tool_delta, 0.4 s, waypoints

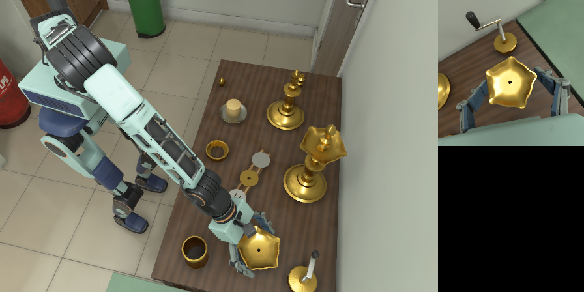R 102 879 229, 51 81 -29, -49 0 -87, 115. Base. Camera 932, -1 84 54, 100 1 0

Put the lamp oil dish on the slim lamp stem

R509402397508499489491 B500500500
